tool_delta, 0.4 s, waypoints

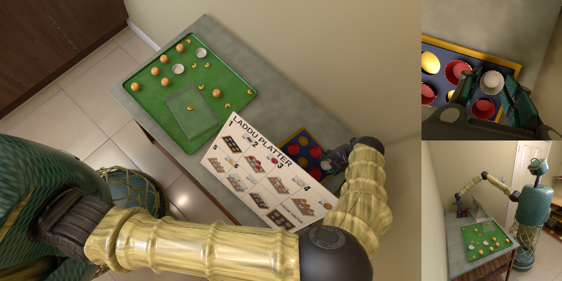R 504 899 174, 0 100 1, 61 1 -80, 50. Base. Camera 930, 4 96 28, 100 -4 0

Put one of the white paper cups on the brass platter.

R500500494500500500501 B500500500
